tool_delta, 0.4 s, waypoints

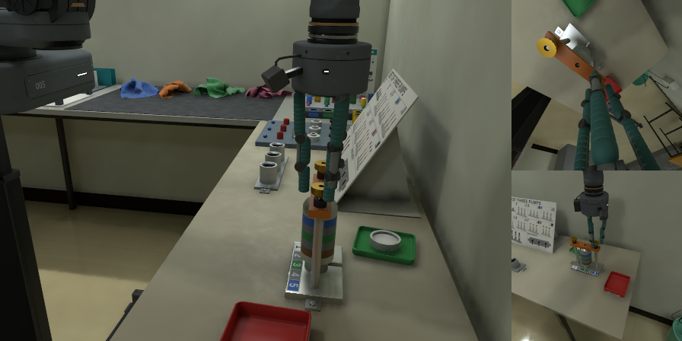R 98 241 577, 0 100 1, 96 0 -27, 35. Base. Camera 429, 0 36 93, 100 -1 0

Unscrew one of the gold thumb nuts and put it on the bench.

R499500501500500612500 B500499500
